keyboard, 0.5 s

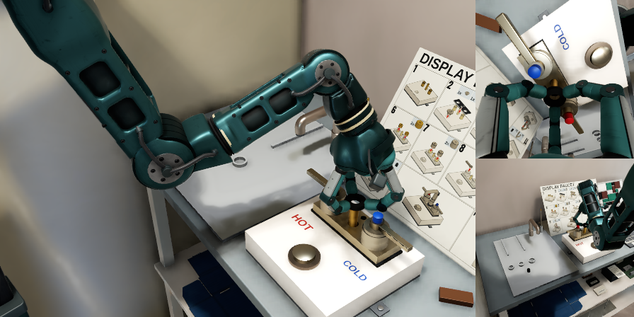R 172 589 657, -1 100 -1, -89 0 45, 29, tips 0 -23 135, 20 11 136, -20 11 135. Base. Camera 693, -2 59 80, 100 4 0

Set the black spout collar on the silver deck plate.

> f9 x15
